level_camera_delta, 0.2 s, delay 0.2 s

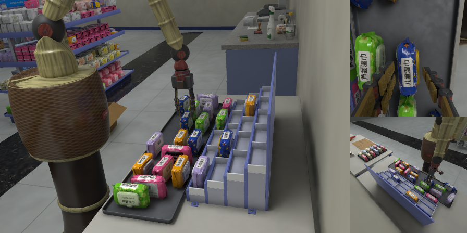R -8 580 1374, 0 100 0, -96 0 27, 52. Base. Camera 678, -4 40 92, 100 10 0

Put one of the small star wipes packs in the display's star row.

R500518500500500500500 B500500500
